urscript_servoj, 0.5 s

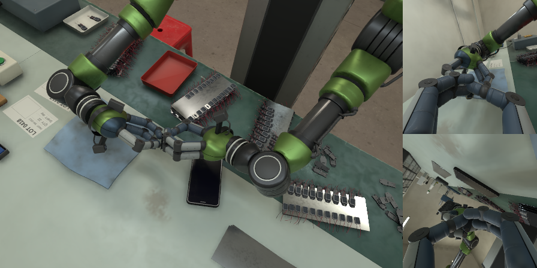R joints 12 4 60 95 -94 113, 403 -63 90, -34 88 -34, -66 -48 -58, 0, tips 0 -11 130, 12 -1 127, -12 11 132. L joints -11 -10 79 76 -87 -37, 393 -61 116, 43 -90 -2, -84 -39 -37, 0, tips 0 3 127, 12 -2 129, -12 -5 130. Torso joints 688. Camera 637 151 621, -49 -25 -84, -56 82 9
servoj([0.2018, 0.0721, 1.0521, 1.6542, -1.6456, 1.9695]) # right
rq_move(255) # right
set_thumb([0.000, -0.011, 0.130]) # right
set_index([0.012, -0.001, 0.127]) # right
set_middle([-0.012, 0.011, 0.132]) # right
servoj([-0.1876, -0.1690, 1.3763, 1.3216, -1.5115, -0.6446]) # left
rq_move(255) # left
set_thumb([0.000, 0.003, 0.127]) # left
set_index([0.012, -0.002, 0.129]) # left
set_middle([-0.012, -0.005, 0.130]) # left
set_torso([0.688])

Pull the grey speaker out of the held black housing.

set_thumb([0.000, -0.001, 0.123]) # right
set_index([0.012, -0.001, 0.126]) # right
set_middle([-0.012, -0.004, 0.123]) # right
servoj([-0.1834, -0.1722, 1.3770, 1.3213, -1.5155, -0.6466]) # left
set_thumb([0.000, -0.006, 0.121]) # left
set_index([0.012, 0.004, 0.126]) # left
set_middle([-0.012, 0.004, 0.125]) # left
